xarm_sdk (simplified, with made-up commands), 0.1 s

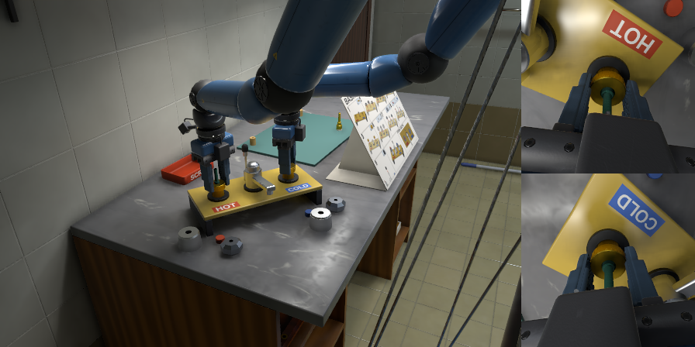R 542 -34 96, 0 0 -100, -53 85 0, 39. L 593 157 97, 0 0 -100, -7 100 0, 39. Base. Camera -235 653 601, 71 -54 -45, -63 -78 -5
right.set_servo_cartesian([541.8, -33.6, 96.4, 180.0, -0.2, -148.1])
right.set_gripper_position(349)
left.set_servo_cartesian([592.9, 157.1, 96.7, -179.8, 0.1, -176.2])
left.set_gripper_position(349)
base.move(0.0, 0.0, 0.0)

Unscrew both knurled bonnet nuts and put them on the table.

right.set_servo_cartesian([541.2, -34.0, 96.2, 180.0, -0.2, -146.1])
right.set_gripper_position(0)
left.set_servo_cartesian([593.1, 157.1, 96.3, -179.8, 0.1, -174.2])
left.set_gripper_position(262)
base.move(0.1, -0.1, 0.0)
